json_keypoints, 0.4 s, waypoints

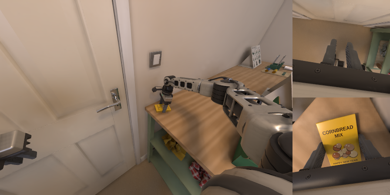R 531 -401 16, 4 13 -99, 94 -35 0, 71. L 416 219 160, 30 -1 -95, 0 -100 1, 22. Base. Head -29 35. Camera 117 -42 484, 71 -39 -58, -48 -88 0
{"right": {"points": [525.3, -416.2, 135.4, 488.0, -385.0, 16.6, 573.2, -416.5, 16.3]}, "left": {"points": [379.5, 219.9, 274.1, 416.0, 198.2, 159.9, 415.8, 240.3, 159.6]}, "base": [0.0, 0.0, 0.000], "head": [-0.500, 0.619]}

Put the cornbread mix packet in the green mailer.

{"right": {"points": [516.6, -406.7, 180.3, 481.4, -387.1, 59.3, 567.0, -396.1, 63.7]}, "left": {"points": [379.8, 219.4, 274.5, 416.6, 197.5, 160.5, 416.8, 239.6, 160.2]}, "base": [0.5, 0.0, 0.000]}
